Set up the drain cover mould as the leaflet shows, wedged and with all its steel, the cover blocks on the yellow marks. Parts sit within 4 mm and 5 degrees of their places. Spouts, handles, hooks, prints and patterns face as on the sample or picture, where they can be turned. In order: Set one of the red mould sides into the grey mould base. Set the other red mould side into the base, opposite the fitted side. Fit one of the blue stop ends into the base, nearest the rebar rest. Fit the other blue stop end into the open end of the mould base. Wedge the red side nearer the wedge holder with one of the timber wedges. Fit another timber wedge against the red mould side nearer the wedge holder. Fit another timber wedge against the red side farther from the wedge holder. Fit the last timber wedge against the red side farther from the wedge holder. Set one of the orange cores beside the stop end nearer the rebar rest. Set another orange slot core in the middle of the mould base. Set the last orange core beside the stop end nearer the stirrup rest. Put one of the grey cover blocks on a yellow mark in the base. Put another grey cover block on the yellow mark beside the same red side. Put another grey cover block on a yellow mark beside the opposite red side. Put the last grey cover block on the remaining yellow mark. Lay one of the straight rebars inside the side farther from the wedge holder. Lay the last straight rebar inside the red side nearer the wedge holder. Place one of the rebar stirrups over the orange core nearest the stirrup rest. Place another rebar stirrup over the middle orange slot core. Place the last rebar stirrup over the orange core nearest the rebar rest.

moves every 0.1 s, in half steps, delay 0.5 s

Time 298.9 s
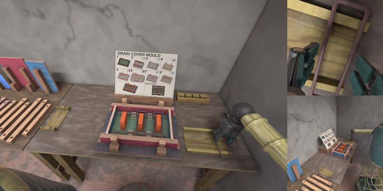C542 R620672351500600500600500491067e627606231

hold
hold
hold
hold
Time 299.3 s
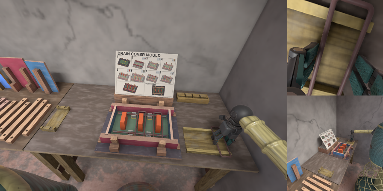C542 R620673351500600500600500491067e627606231

hold
hold
hold
R495494496
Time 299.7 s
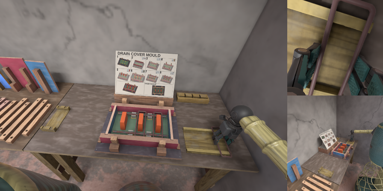C542 R621673351500600500600500491059e627606231

hold
hold
hold
R497486500
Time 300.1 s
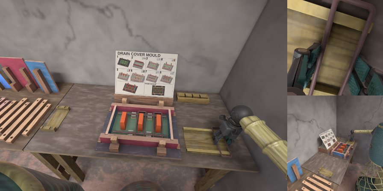C542 R621673351500600500600500491059e627606231

R497468500
R493440500e501498502
R484418502e501500504
R465406504e503498510
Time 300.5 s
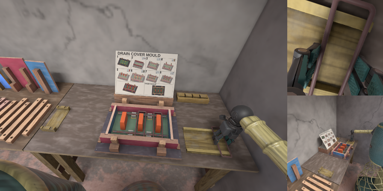C542 R620673351500600500600500491059e626606230

R446408505500500500500e506490521
R423420508e507492525
R407436510
R396458511
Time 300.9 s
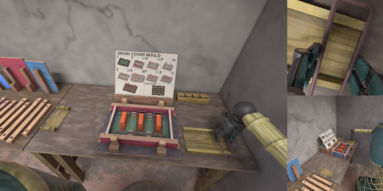C542 R619661351500600501600500491059e626605230

R390476510
R388490512e506488548
R388498512
R388502512
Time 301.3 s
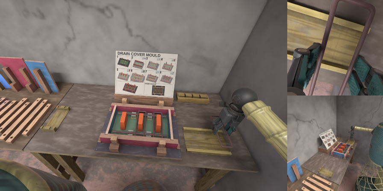C542 R605645352501600501600500491059e628603235

R391502512
R390504513
R394504515
R396504516
